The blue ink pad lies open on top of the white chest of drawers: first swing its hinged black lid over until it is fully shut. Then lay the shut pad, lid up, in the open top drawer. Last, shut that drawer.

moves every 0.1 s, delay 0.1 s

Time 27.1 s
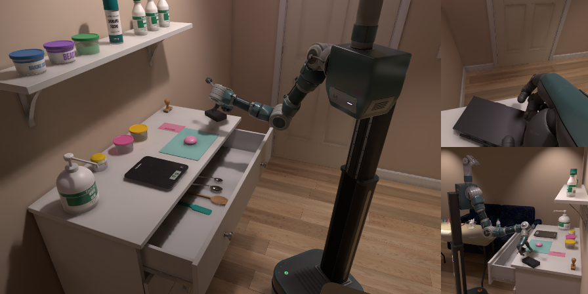C531 R497682650466584543579500562033t515513609i516581611m506543574r490540566l479539559e569660583

hold
hold
R501500499
hold
hold
R501499500
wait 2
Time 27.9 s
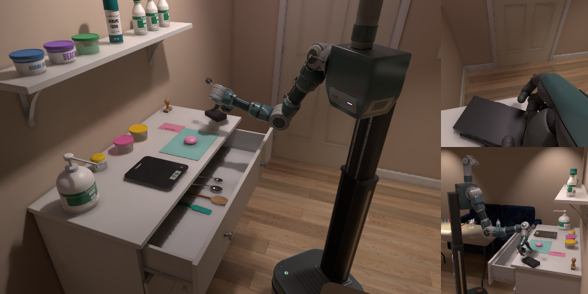C531 R497682650466584543579501562033t515513609i516581611m506543574r490540566l479539559e569660583

Rt500498503i499502504
Rt502493510i499510511
Rt500484514i499518513
Rt499478510i500520508
Rt499483503i501510502
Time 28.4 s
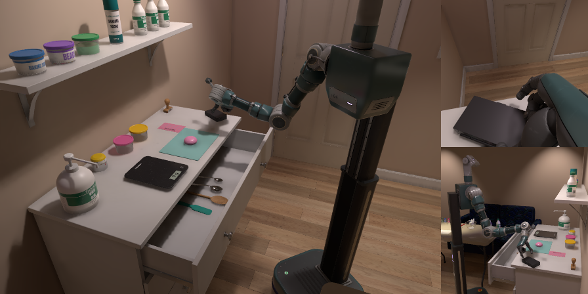C531 R497682650466584543579501562053t516501622i514597624m506543574r490540566l479539559e569660583

Rt500492500i501505500
Rt500497499
hold
hold
